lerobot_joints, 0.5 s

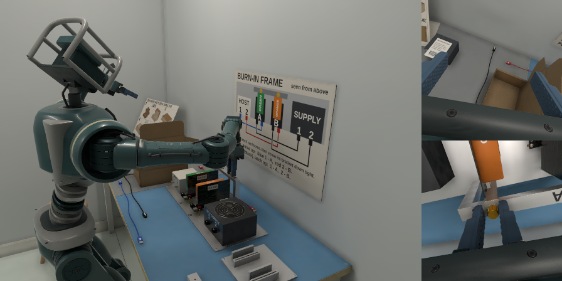R joints 85 27 -83 71 -96 94 -127, 564 -163 159, -1 -1 -100, 16 99 -1, 20. L joints 4 72 53 136 -101 95 33, 365 394 429, 86 2 -51, 3 -100 1, 110. Torso joints 421. Base. Camera -177 -1036 669, 56 77 -31, 81 -59 0
{"right_j1.pos": 85.1, "right_j2.pos": 27.1, "right_j3.pos": -83.2, "right_j4.pos": 70.8, "right_j5.pos": -95.6, "right_j6.pos": 93.6, "right_j7.pos": -127.4, "right_grip.pos": 18, "left_j1.pos": 3.5, "left_j2.pos": 72.3, "left_j3.pos": 52.8, "left_j4.pos": 136.4, "left_j5.pos": -101.0, "left_j6.pos": 95.1, "left_j7.pos": 33.0, "left_grip.pos": 100, "t1.pos": 420.6, "forward.pos": 0.0, "left.pos": 0.0, "turn_left.pos": 0.0}

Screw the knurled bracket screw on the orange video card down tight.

{"right_j1.pos": 85.6, "right_j2.pos": 27.2, "right_j3.pos": -84.2, "right_j4.pos": 71.1, "right_j5.pos": -95.2, "right_j6.pos": 93.0, "right_j7.pos": -167.2, "right_grip.pos": 18, "left_j1.pos": 3.5, "left_j2.pos": 72.3, "left_j3.pos": 52.9, "left_j4.pos": 136.4, "left_j5.pos": -101.0, "left_j6.pos": 95.1, "left_j7.pos": 33.0, "left_grip.pos": 100, "t1.pos": 420.6, "forward.pos": 0.0, "left.pos": 0.0, "turn_left.pos": 0.0}
